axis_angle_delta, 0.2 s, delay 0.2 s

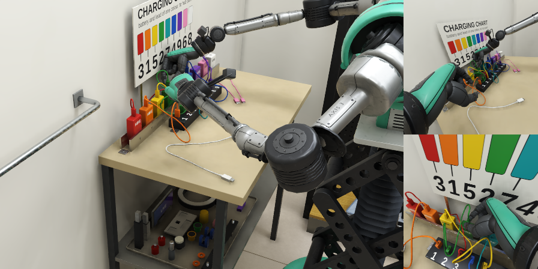R 677 -104 112, 5 55 -83, 100 5 9, 0, tips 19 37 124, 16 58 125, 7 45 63, -10 43 56, -22 42 51. L 499 102 176, 7 -60 -80, -77 48 -42, 14, tips 15 -26 124, 15 -68 125, 7 -43 74, -10 -40 66, -22 -39 59. Base. Camera 23 1179 744, 33 -80 -50, -92 -40 4

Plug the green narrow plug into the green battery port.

right position: 0.0 -0.2 -1.3; rotation: -0.31 0.30 0.90 1.6; thumb: 0.0 3.9 -2.2; index: 0.9 -3.9 -2.6; middle: 0.0 0.0 0.0; ring: 0.0 0.0 0.0; little: 0.1 0.0 0.0
left position: 0.1 0.0 -0.1; rotation: 0.21 0.98 -0.01 0.1; gripper: 1.4; thumb: 0.0 0.0 0.0; index: 0.0 0.0 0.0; middle: 0.0 0.0 -0.1; ring: 0.0 0.0 0.0; little: 0.1 -0.1 0.0
base: 0.0 0.0 0.0
